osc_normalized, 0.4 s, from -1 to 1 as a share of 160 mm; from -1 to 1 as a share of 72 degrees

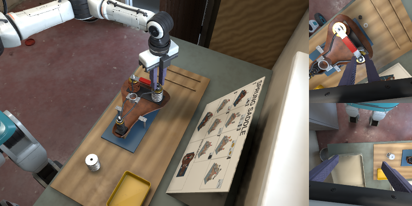R 342 -6 389, 0 0 -100, 0 100 0, 128. L 405 586 167, 0 0 -100, 29 96 0, 24. Base. Camera 746 100 870, -34 47 -81, 79 61 2

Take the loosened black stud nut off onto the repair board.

[0.000, 0.000, 0.000, 0.000, 0.000, 0.000, -1.00, -0.001, 0.001, 0.001, -0.003, 0.002, -0.701, 0.62, 0.000, 0.000, 0.000]
